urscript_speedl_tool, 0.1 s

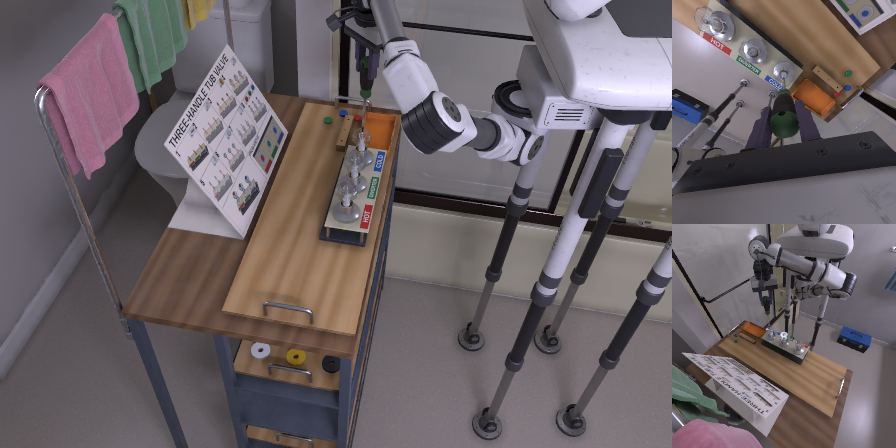R 81 766 1224, 0 100 0, -61 0 79, 31. Camera 1096, 1 72 69, 100 -2 0

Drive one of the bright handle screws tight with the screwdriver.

speedl(in_tool([-0.001, 0.001, 0.004, 0.00, 0.00, 1.67]), a=5)
rq_move(193)
